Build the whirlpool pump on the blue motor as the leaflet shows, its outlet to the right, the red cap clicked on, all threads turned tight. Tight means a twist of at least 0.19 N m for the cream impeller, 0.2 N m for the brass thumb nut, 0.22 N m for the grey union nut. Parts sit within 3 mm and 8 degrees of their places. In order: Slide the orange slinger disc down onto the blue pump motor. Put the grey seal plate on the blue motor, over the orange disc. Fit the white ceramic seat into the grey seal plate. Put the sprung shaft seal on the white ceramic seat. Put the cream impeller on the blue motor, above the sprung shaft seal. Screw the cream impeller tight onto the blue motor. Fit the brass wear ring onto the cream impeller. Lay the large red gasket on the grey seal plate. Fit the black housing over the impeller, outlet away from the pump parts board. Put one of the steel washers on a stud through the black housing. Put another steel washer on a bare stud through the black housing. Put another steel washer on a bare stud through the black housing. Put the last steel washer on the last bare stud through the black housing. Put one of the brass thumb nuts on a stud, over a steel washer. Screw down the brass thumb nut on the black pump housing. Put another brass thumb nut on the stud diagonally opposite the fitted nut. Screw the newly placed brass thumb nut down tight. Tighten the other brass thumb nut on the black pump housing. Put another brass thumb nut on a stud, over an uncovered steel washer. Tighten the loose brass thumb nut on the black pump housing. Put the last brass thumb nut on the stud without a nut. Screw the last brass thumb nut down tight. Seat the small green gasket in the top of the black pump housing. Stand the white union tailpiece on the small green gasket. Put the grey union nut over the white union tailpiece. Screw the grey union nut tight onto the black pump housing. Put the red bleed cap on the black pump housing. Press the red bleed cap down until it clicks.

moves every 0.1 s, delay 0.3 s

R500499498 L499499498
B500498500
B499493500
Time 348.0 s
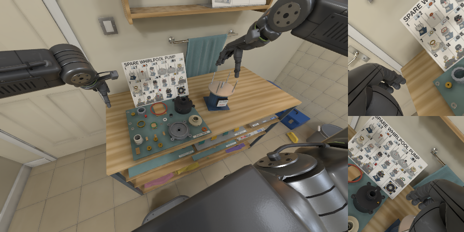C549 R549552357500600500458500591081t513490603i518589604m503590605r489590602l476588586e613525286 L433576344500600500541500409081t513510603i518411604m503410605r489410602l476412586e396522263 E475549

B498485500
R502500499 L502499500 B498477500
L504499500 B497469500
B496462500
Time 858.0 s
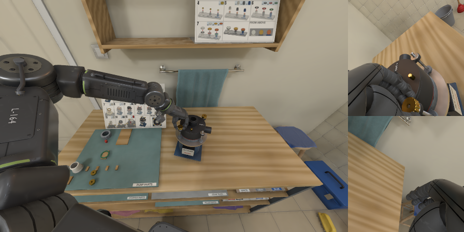C542 R619557290500600500531500595081t513490603i518589604m503590605r489590602l476588586e620532195 L507596343500600500403500476018t513475605i521445606m505444606r492466555l483467550e416530318 E518542

Lm499520491r500500498
L499499500500505500500r500500498l501500498
L499499500500513500500t503467482m503516492r500500498l500500498
L499499500500519500500
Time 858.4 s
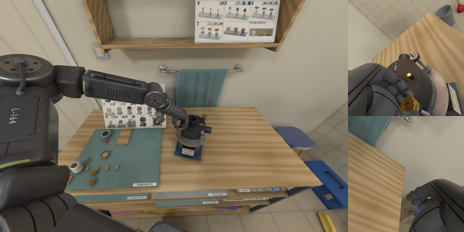C542 R619557290500600500531500595081t513490603i518589604m503590605r489590602l476588586e620532195 L507597343500600500403500476015t514473604i520446605m503445605r492466552l483467547e416530318 E518542

L500499500500519500500i497520492m504514493r500500498l500500498
L500499498500517500500
L500499497500515500500t498467482i497522491r500500498l500499499
L499499497500514499500
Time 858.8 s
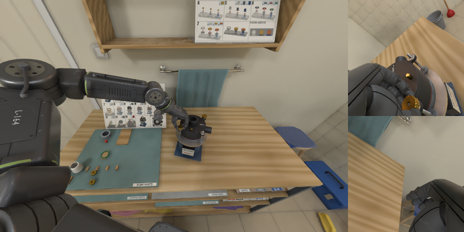C542 R619557290500600500531500595081t513490603i518589604m503590605r489590602l476588586e620532195 L507597343500600500401500488014t517473604i520445605m504448604r492466550l482467545e416532318 E518542

L499499496500513499500t495467482m500513494r500499499l500499499
L500499496499512499500
L500499496500510500500
L500499496500508500500t493467482r499499499l500499499
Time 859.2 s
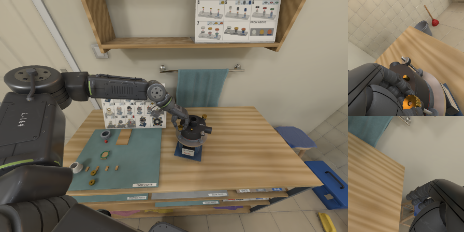C542 R619557290500600500531500595081t513490603i518589604m503590605r489590602l476588586e620532194 L507597344500600500400500504013t520473604i521444605m504449604r492466548l482466544e416536319 E518542

L499499498500498500500
hold
Lt491467482r500499499
hold
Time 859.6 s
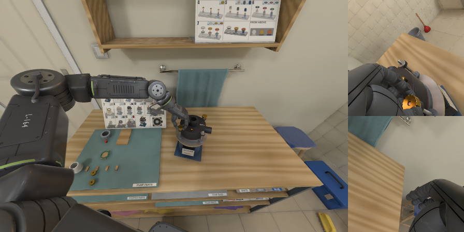C542 R619557290500600500531500595081t513490603i518589604m503590605r489590602l476588586e620532194 L507597343501600500401501513013t519472604i521444605m503450604r492465548l482465543e417539320 E518542

hold
Lt496481492i498512496m501507497
Lt500498500i500501500m500501500
Lt500501500i500499500m500499500
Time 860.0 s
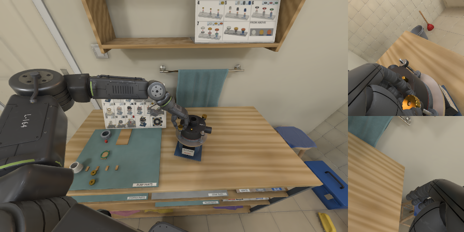C542 R619557290500600500531500595081t513490603i518589604m503590605r489590602l476588586e620532195 L507597344501600500400501508013t518472604i521444605m503449604r491464547l482465542e416538320 E518542

Lt500501500i500499500m500499500
Lt499501500i500498500m500498500
Lt499502500i500498500m500497500
Lt497509500i499493500m501491500r500501503l500500502
Lt495509500i499495500m501489500l500501503
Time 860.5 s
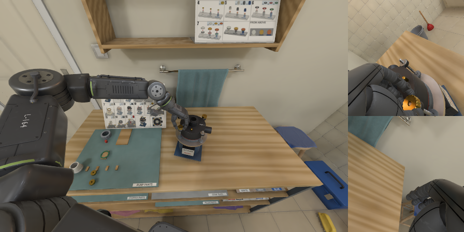C542 R619557290500600500531500595081t513490603i518589604m503590605r489590602l476588586e620532195 L507597344501600500400501509017t519475604i521442606m502448605r491464547l482465542e416538320 E518542

Lt495506500i499498500m503491500r500502506l501502505
Lm502497500l500501503
Lt498500500m502501500r500500503l501502503
Lr500500503l500501502
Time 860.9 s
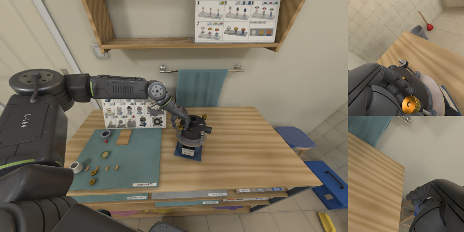C542 R619557290500600500531500595081t513490603i518589604m503590605r489590602l476588586e620532195 L507596344501600500400501509030t517481604i521437606m503440605r492465549l482465544e416538320 E518542

Lr500500502l501501502
hold
L499496499r500500501l500500501
L499488499
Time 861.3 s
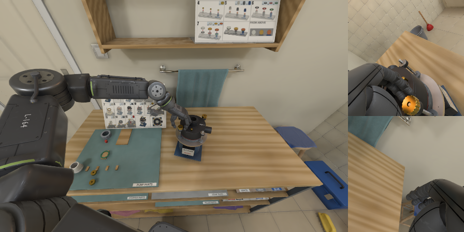C542 R619557290500600500531500595081t513490603i518589604m503590605r489590602l476588586e620532195 L507597344500600500400501509033t513483604i520438606m505438605r492466553l482468548e416538320 E518542

L499479499
L499472499
L499472499
hold
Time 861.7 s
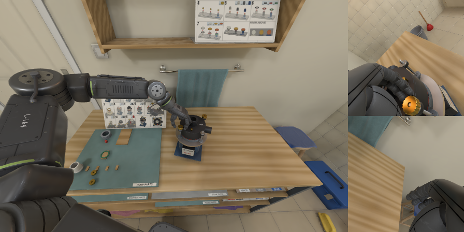C542 R619557290500600500531500595081t513490603i518589604m503590605r489590602l476588586e620532195 L507596344500600500400500509033t513483604i520438606m506438605r492466555l482468549e416538320 E518542

L499489499
hold
hold
hold
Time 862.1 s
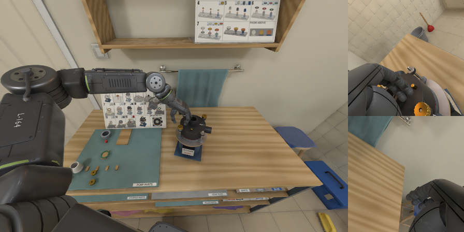C542 R619557290500600500531500595081t513490603i518589604m503590605r489590602l476588586e620532195 L506588344500600500400500509033t513483604i520438606m506438605r492466555l482468549e416536319 E518542

hold
L503498502500495500500t499502500i500499499m500499500e504493500
L507497505500490500500
L512497508501483500500
L515497510501479500500
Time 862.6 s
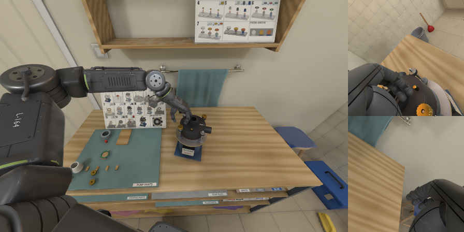C542 R619557290500600500531500595081t513490603i518589604m503590605r489590602l476588586e620532195 L507587344501600500400501509033t513483604i520438606m506438605r492466555l482468549e416535319 E518542

L517498511501476500500
L519498512500475499500
L519499512500474499500e524475501
L520499512501474500500e528473500
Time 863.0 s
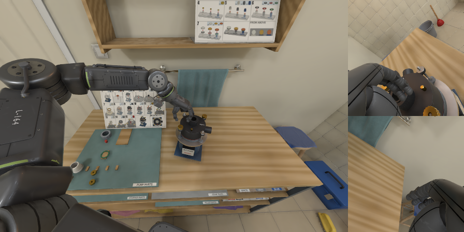C542 R619557290500600500531500595081t513490603i518589604m503590605r489590602l476588586e620532195 L510586346500600500400500495035t512485604i520437605m506437605r492466555l482468549e418532319 E518542

L520499512501474500500e529477501
L520498512501474500500e529484502
L520498512501474500500
L520499511501474499500
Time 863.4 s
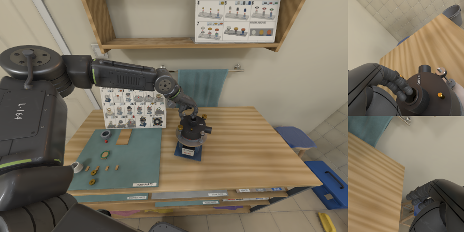C542 R619557290500600500531500595081t513490603i518589604m503590605r489590602l476588586e620532195 L516586350500600500405500468035t512485604i520437605m506437605r492466555l482468549e425525320 E518542

L520499511501474500500e532491503
L520499510501474499500e531497505
L521498510501474499500
L521499510501474499500
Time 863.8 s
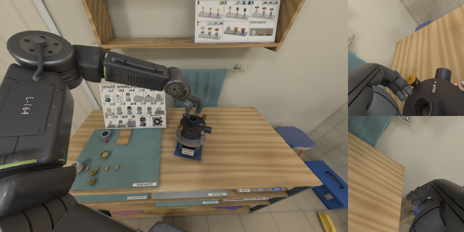C542 R619557290500600500531500595081t513490603i518589604m503590605r489590602l476588586e620532195 L522586354500600500417500444035t512485604i520437605m506437605r492466555l482468549e434520320 E518542

L521499510500475500500
L521499510500475500500
L519498509501477500500
L517499507501479500500
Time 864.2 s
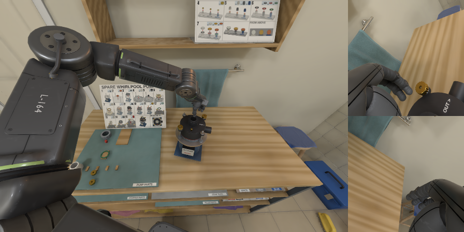C542 R619557290500600500531500595081t513490603i518589604m503590605r489590602l476588586e620532195 L529586357500600500436500423035t512485604i520437605m506437605r492466555l482468549e443519321 E518542

L514501505501482500500
L511504504501486500500
hold
hold
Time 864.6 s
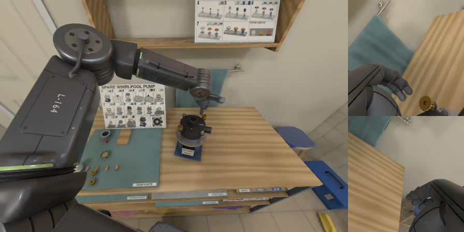C542 R619557290500600500531500595081t513490603i518589604m503590605r489590602l476588586e620532195 L535586360499600500457500410035t512485604i520437605m506437605r492466555l482468549e454518321 E518542

L500500500500498499500
hold
hold
L499499499500500500500
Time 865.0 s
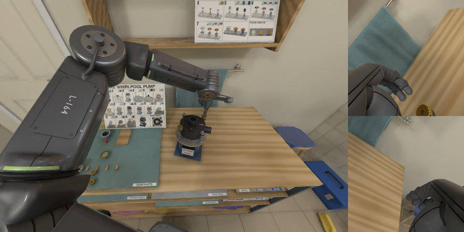C542 R619557290500600500531500595081t513490603i518589604m503590605r489590602l476588586e620532195 L538587361499600500468500405035t512485604i520437605m506437605r492466555l482468549e460519321 E518542

L499501499
L499507500e504501500
L498514500
L498520500e502513506
L498522499e500519509
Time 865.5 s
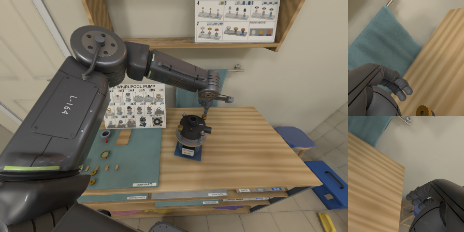C542 R619557290500600500531500595081t513490603i518589604m503590605r489590602l476588586e620532195 L538587361500600500469500405035t512485604i520437605m506437605r492466555l482468549e460519321 E518542

L498520499e499520509
L499516499e500515506
L499510499e501509503
hold
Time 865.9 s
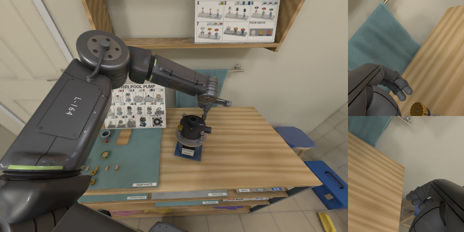C542 R619557290500600500531500595081t513490603i518589604m503590605r489590602l476588586e620532195 L538592362499600500469500405035t512485604i520437605m506437605r492466555l482468549e461522322 E518542

hold
hold
hold
hold
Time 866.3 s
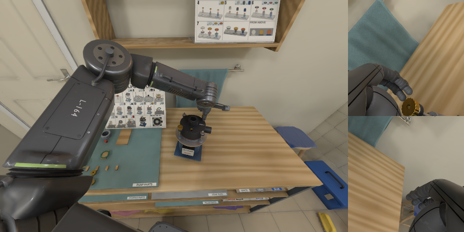C542 R619557290500600500531500595081t513490603i518589604m503590605r489590602l476588586e620532195 L538596361500600500469500405035t512485604i520437605m506437605r492466555l482468549e461525324 E518542

hold
L498500500
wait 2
Lt500495500i500504500m500504500
hold
Lm500504500
Lt500497500i499500500m500501500
Lt501485496i499506499m500506498r500500499l500499499
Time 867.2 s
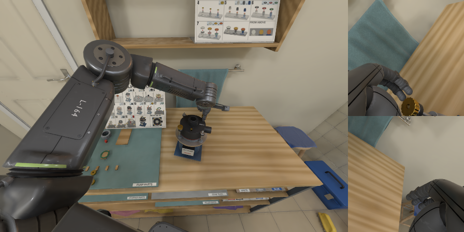C542 R619557290500600500531500595081t513490603i518589604m503590605r489590602l476588586e620532195 L538597362500600500469500405034t512484604i520437605m506438605r492466555l482468549e461525324 E518542

Lt500499500i500499500m500501500r500500501l500499501
Lt501488497i500506499m500506498r500500499l501499499
Lt500503501i501499501m500498501r500500501l501500501
L499499500500493499500t500504501m500498501
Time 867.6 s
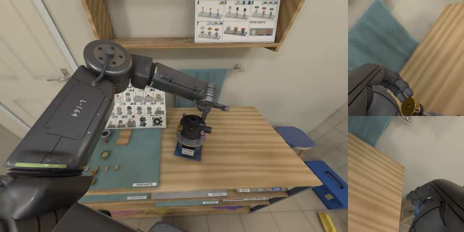C542 R619557290500600500531500595081t513490603i518589604m503590605r489590602l476588586e620532195 L538597362500600500469500405024t513478604i519441605m506442605r492466555l482468549e461525324 E518542

L498499500500480499500i500498501e511507501
L498499500500470499500
L498500499500465500500t500501500
L499499499500470500500t500499500e525502495
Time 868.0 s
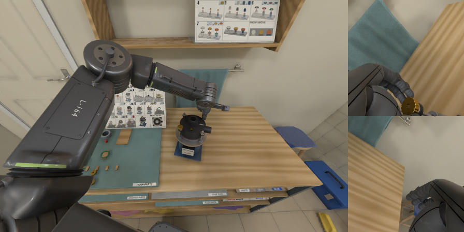C542 R619557290500600500531500595081t513490603i518589604m503590605r489590602l476588586e620532195 L538596362500600500470500405023t513478604i520443605m506443605r492466555l482467550e461525324 E518542

Lt500499500
hold
L498499499
L498500499500499500500
